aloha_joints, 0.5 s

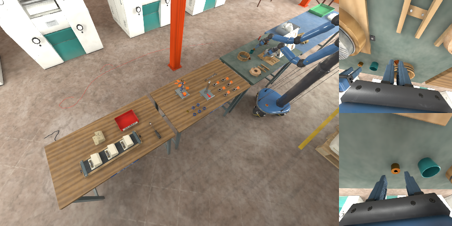R joints 8 26 61 -1 -62 2, 674 -305 64, 41 -8 -91, 17 99 0, 48. L joints -25 13 94 0 -82 0, 559 -7 146, 38 -18 -91, 43 91 0, 13. Torso joints 829. Base. Camera 1032 2100 1446, 21 -45 -87, -90 -44 1
[-0.435, 0.233, 1.642, 0.001, -1.438, -0.005, 0.14, 0.143, 0.452, 1.058, -0.018, -1.077, 0.034, 0.51, 0.829, 0.000, 0.000, 0.000]

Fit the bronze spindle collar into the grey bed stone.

[-0.434, 0.234, 1.641, 0.002, -1.438, -0.005, 0.14, 0.143, 0.465, 1.018, -0.014, -1.049, 0.025, 0.51, 0.829, 0.000, 0.000, 0.000]
